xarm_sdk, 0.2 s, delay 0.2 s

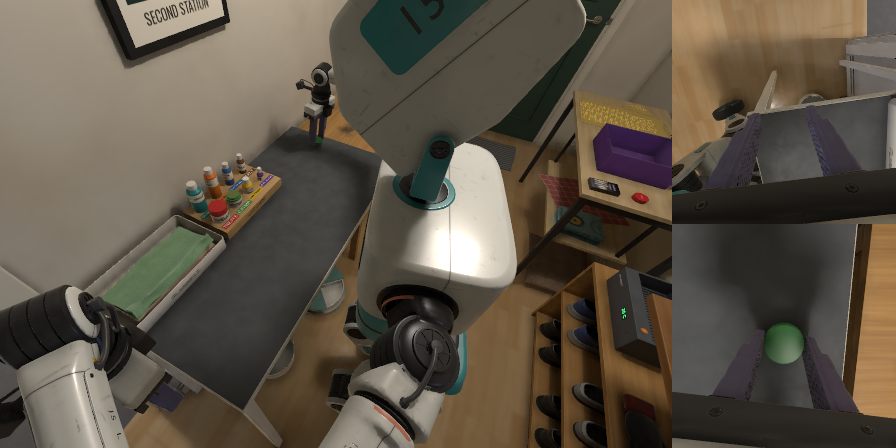R 427 -615 37, 9 -3 -100, -36 -93 0, 45. L 413 342 179, 0 0 -100, 97 -23 0, 52. Base. Camera 137 394 728, 12 -65 -75, -97 -24 5
right.set_servo_cartesian([427.1, -615.5, 37.2, -180.0, -5.3, -20.8])
right.set_gripper_position(298)
left.set_servo_cartesian([413.1, 342.4, 179.3, 179.7, 0.1, 76.8])
left.set_gripper_position(344)
base.move(0.0, 0.0, 0.0)

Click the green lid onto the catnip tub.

right.set_servo_cartesian([436.2, -576.6, 80.6, -180.1, -5.0, -16.7])
right.set_gripper_position(231)
